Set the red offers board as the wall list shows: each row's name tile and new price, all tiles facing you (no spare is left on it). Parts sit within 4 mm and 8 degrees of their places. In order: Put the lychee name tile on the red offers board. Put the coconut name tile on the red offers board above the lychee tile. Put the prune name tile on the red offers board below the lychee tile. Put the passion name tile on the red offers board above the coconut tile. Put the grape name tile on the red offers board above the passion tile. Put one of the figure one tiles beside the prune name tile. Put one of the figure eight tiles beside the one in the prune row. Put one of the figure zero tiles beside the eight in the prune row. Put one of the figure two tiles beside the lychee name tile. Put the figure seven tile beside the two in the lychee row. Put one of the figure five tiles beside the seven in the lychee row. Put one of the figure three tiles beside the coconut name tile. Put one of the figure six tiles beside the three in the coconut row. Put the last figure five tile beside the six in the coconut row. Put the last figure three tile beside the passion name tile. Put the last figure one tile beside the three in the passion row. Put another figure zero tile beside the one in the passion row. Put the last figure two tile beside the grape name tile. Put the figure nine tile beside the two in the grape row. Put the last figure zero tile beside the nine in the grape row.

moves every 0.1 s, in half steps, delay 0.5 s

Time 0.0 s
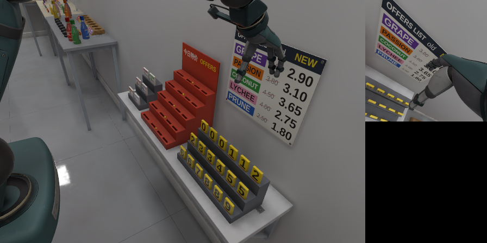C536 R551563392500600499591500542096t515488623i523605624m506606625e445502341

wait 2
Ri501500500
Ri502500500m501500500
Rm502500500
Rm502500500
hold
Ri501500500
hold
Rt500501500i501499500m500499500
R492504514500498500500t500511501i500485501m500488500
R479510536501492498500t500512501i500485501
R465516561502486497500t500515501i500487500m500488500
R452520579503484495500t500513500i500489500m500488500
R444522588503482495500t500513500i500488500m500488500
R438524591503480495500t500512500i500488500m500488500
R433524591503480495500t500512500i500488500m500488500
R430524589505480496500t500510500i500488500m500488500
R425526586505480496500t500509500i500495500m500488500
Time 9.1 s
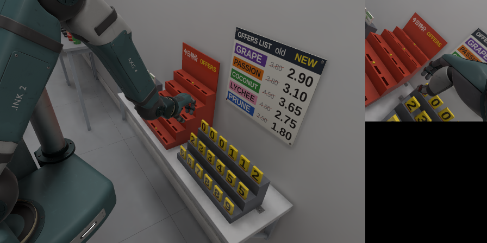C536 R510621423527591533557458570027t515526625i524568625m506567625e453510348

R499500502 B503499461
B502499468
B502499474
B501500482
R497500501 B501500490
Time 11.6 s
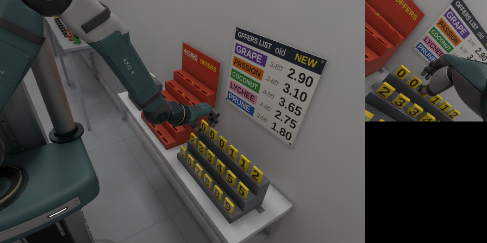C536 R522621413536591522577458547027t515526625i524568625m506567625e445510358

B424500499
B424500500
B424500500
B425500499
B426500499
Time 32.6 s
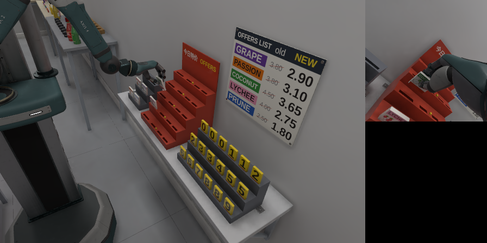C536 R478621493551584520572446544004t515537624i524556625m506556625e396514449

hold
R498506499499500502500
R498512499
R498514499
R497510498
R493506496
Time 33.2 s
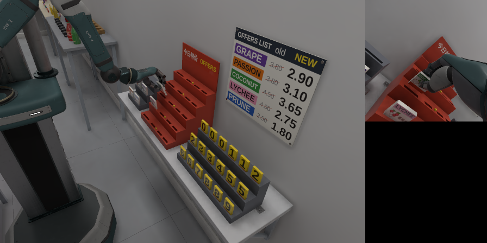C536 R479626493554581521570442542004t515537624i524556625m506556625e400519451

R493502496
R493502496
R493502496499500502500
R496500500496500507500
R501498505492500514500
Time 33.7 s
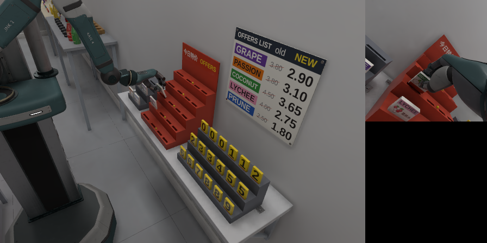C536 R478629492554582521571443542004t515537624i524556625m506556625e401520451

R504498509490498517500
R507498508489498519500
R509500508490500522500
R512504507490500524500
R513506505493502519500
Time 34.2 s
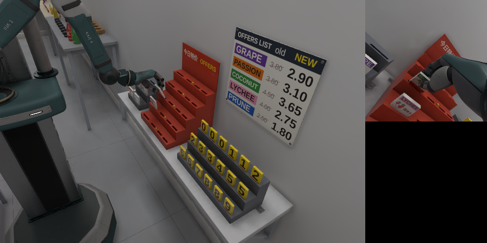C536 R477629492551584519572446543004t515537624i524556625m506556625e401519451

R512508503500504512500
R508510498510506499500
R506512497513506489500
R504508498509504492500
hold
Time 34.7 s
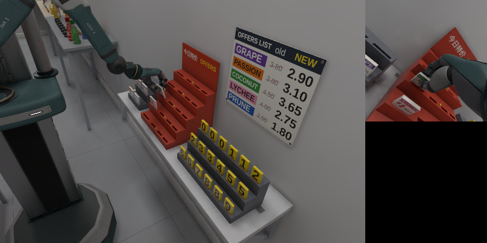C536 R479630494534593511580465548004t515537624i524555625m506556625e398516450

R500502500501500498500
hold
hold
Rt501508498i499497499m500496498
Rt500503499i500499499m500499499
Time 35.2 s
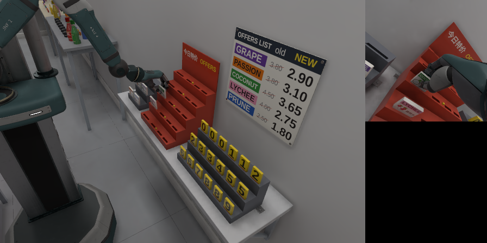C536 R480632494536592516582461542004t514537624i524555625m506557625e400519450

R499502497t500499500i500501500m500501500
R499498497t500497500i500503500m500503500
R498484499t500494500i500505500m500505500
R498468499t501492500i500508500m500507500
R496456500t501495500i500506500m500505500
R488454500m500502500
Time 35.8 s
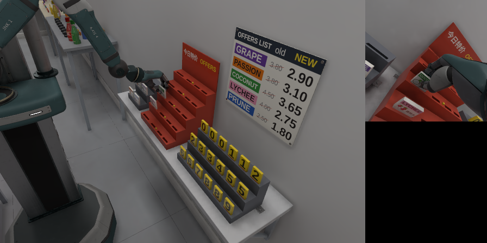C536 R480632494536592516582460542005t514537624i524556625m506558626e400519451

R459480495500498500500
R427510490503496499500
R411544490503494499500
R413564494503494499500
R421572496503494499500
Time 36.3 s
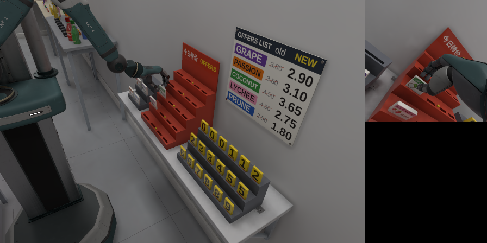C536 R480626493537592516581460542020t515529624i524564625m506565626e397515449

R431568499503494499500
R450558503
R471544506502496501500
R488524505
R496508502
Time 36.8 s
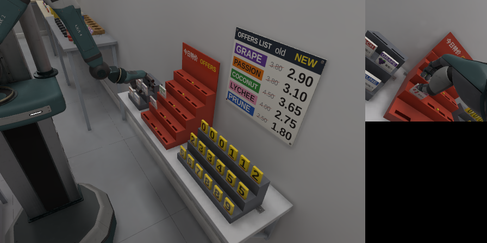C536 R461633491537591519579458544020t515529624i524565625m506565626e394513450

hold
hold
B499500500
B490500500
B475500500
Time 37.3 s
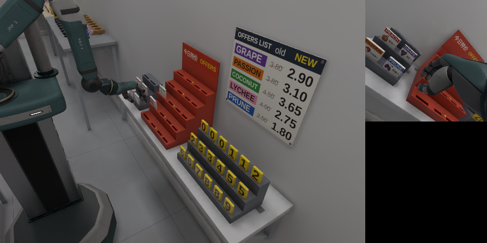C536 R452645492536591522578458546020t515529624i524565625m506565626e400522456

B461500500
B455500500
B458500500
B470500500
hold
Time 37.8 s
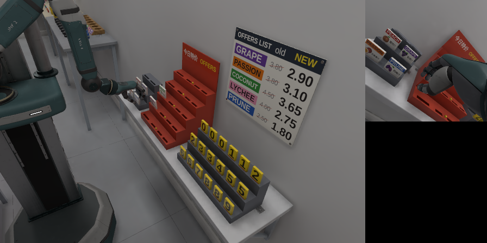C536 R451645493536591522578458546020t515529624i524565625m506565626e399522458

hold
hold
hold
hold
hold
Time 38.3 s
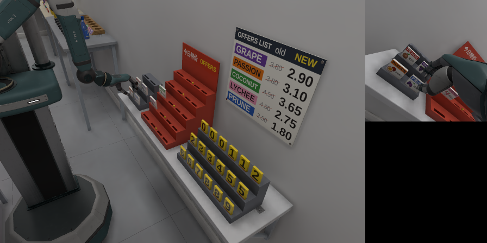C536 R440645511536591521578458547020t515529624i524565625m506565626e389522475

hold
hold
R502500501
R514506508
R526514515
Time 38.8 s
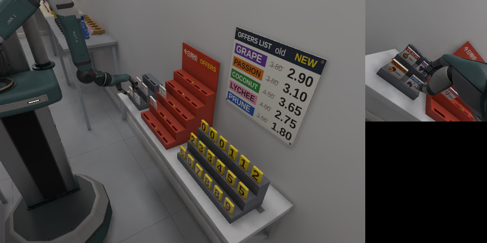C536 R440645510536591522578458547020t515529624i524565625m506565626e389522475

R527526518
R521534512
R510538506
R502536501
R498522499
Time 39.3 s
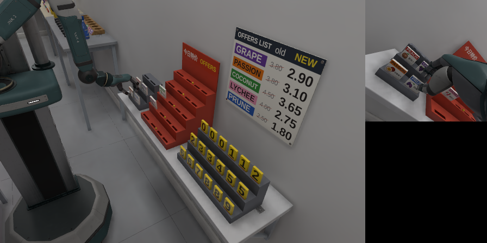C536 R442646511536591522578458546020t515529624i524565625m506565626e390522475

hold
R500500500
hold
R500500500t500505500i500495500m500495500
hold
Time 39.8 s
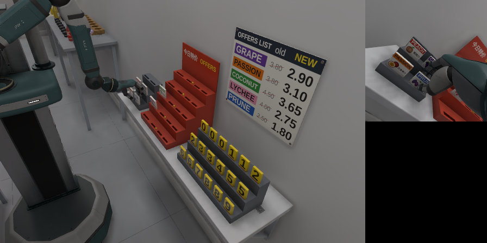C536 R446654514536591522578458547020t515529624i524565625m506565626e395531478

Ri500495500m500494500
Rt500504500i500495500m500494500
Rt500504500i500495500m500494500
Ri500495500m500494499
Rt500499500i500494500m500500499
Rt500504498i499499499m500498498
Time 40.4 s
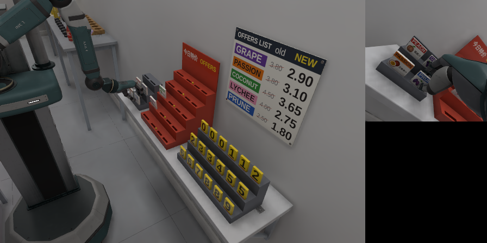C536 R446655514536591522578458547014t515532624i524561625m506561626e395532479

Rt501509497i499498498m500496498
Rt501513496i498498498m500495498
R500496500t501511497i499496498
R498486499m499495498
R497474498
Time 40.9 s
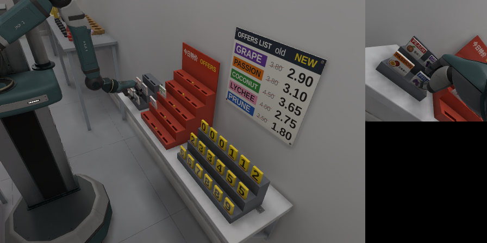C536 R446654514536591522578458547006t515534625i524556626m506556626e395531479

R493468496
R487468490499500497500
R476468477497498494500
R473466466496500491500
R489456459497502489500
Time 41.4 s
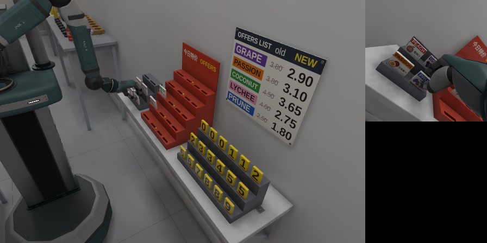C536 R446654513536591522578458547004t515536624i524556625m507556625e395531478

R511446458497506489500
R526456467496506491500
R525474480497504494500
R517490491
hold
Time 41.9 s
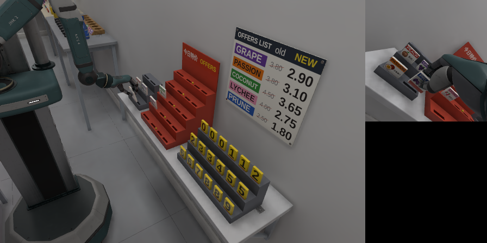C536 R442645509539590521576456548004t515536624i524555625m506555625e390523475

hold
R501500498
hold
hold
B505500500
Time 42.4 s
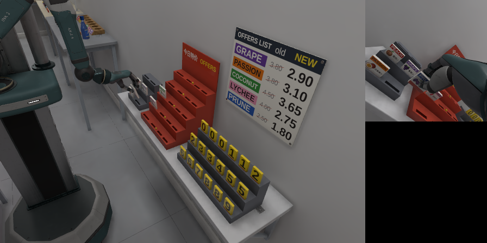C536 R446636502546587517574452546004t515536624i524555625m506555625e387517469

B517500500
B533500500
B544500500
B546500500
B537500501
B521500501
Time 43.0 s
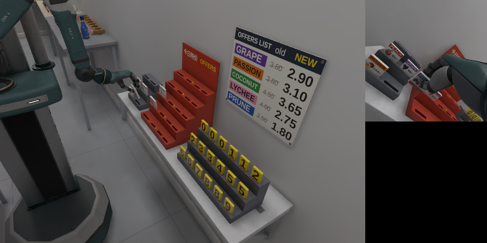C536 R447636501546587517574451546004t515536624i524555625m506555625e388517468

hold
hold
hold
hold
hold
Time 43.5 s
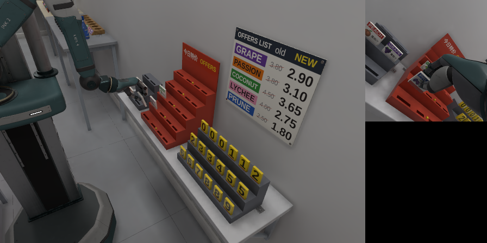C536 R458636483546587517574451546004t515536624i524555625m506555625e398517451

hold
hold
hold
R505504491501502498500
R507514483500504496500
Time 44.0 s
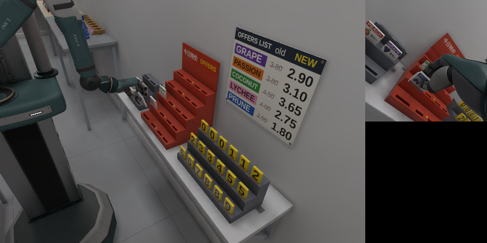C536 R458636483546587517574451546004t515536624i524555625m506555625e399517450

R507534483500502493500
R503550490499500490500
R500554496500500493500t500510497
R499548497500500493500
R498534499
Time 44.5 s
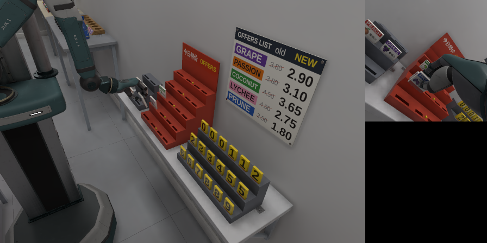C536 R458637482547586517574451545004t515536624i524555625m506555625e399517450

R497522501
R497512501500500500500
R495508497
R493506496
R493504496
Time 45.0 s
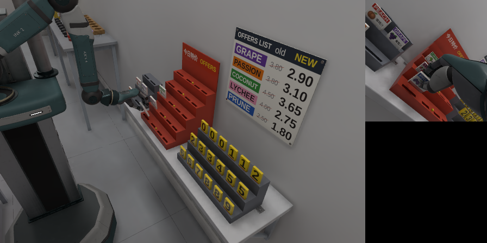C536 R459648480553583516571446545004t515536624i524555625m506555625e409530454

R493502496
R493502496
R497502501496500507500i499497500m500496499
R501500505492498514500
R504496509490498517500
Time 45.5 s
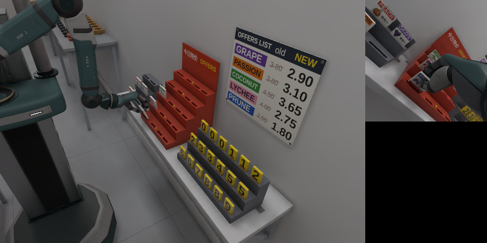C536 R458651480553583516571446545004t515536624i524555625m506555625e411534455

R507498508491498520500
R509500508490500522500
R512502507490500522500
R512506503495502516500
R512510500505506507500
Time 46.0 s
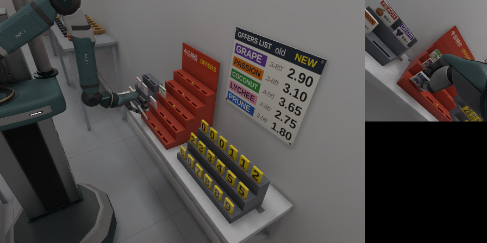C536 R457652480548587514574452548004t515537624i523556626m506555626e410532454

R510512499511508497500
R508512498515506490500
R504508498509504492500
R501502498505502496500
hold
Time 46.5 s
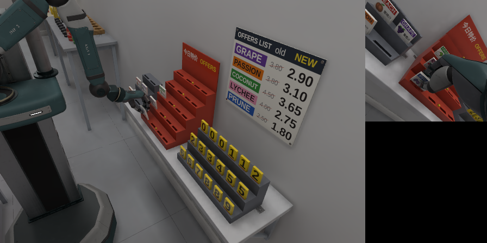C536 R460653481533594508580468550004t515537624i523556626m506555626e406525453

Ri500496498m499494497
Rt500507498i500497499m500495498
Rt500502499i500499499m500498499
R498500499t500499500i499501500m500501500
Rt500497500i500503500m500503500
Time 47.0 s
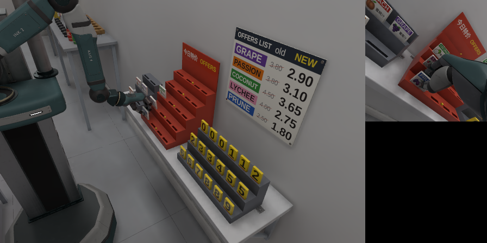C536 R461655481538592514581460544004t514537624i523556626m506556627e409530453

R498498499t500495500i500505500m500505500
R498486499t501491500i500509500m500510499
R498470499t501495500i500507500m500507499
R495462504i500504500m500503499
R488462512502498501500
R474470529504494500500
R463480543507492500500
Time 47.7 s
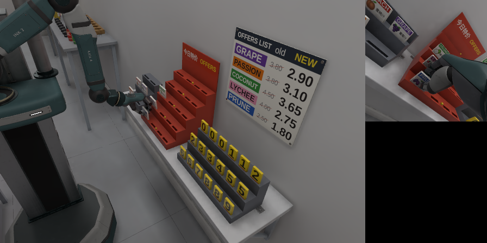C536 R461655481538592514581460544010t514534624i524558625m507559627e409530453

R463488543507492500500
R473492535507494500500
R483496520504496500500
hold
hold
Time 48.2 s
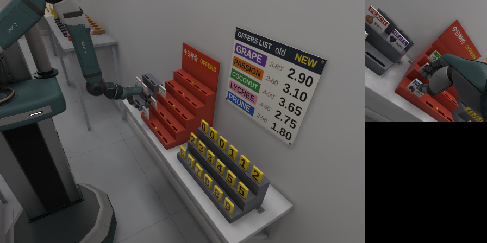C536 R458646484537591516580460545021t515529624i524565625m507565626e403523453

hold
B496500500
B485500500
B470500500
B455500500
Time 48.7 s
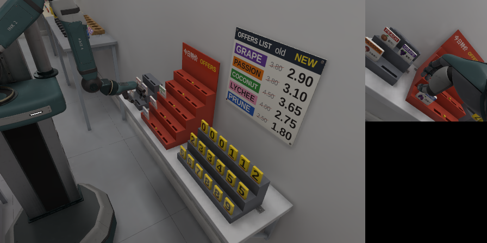C536 R452644491537590522578457546021t515529624i524565625m507565625e400522456

B446500500
B442500500
B443500500
B449500499
B460500499
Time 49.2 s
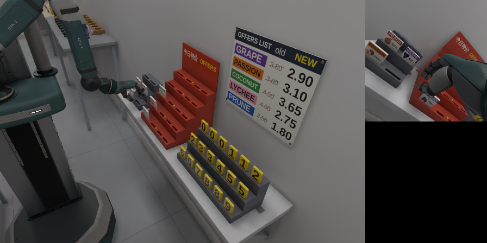C536 R449645496536590522578457546021t515529624i524565625m507565625e397522461

B475500500
hold
hold
hold
hold
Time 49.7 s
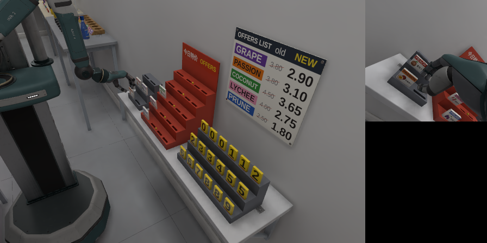C536 R434644521537590522578457546021t515529624i524565625m507565625e383522486

hold
hold
hold
hold
R513506510
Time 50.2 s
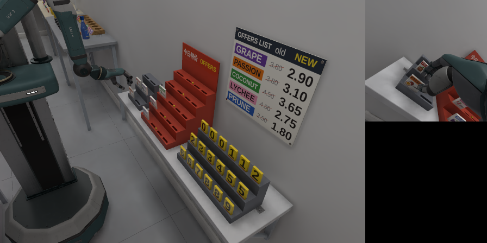C536 R431645526536590522578457546021t515529624i524565625m507565625e379522491

R527514518
R527526518
R519536511
R509538505
R503536502
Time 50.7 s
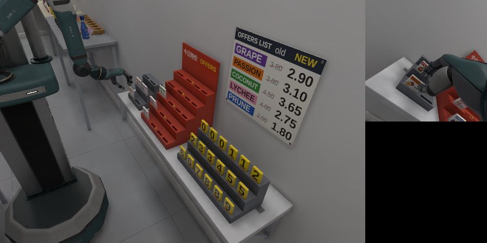C536 R431645526537590522578457546021t515529624i524565625m507565625e379522491

R500522500
hold
hold
hold
hold
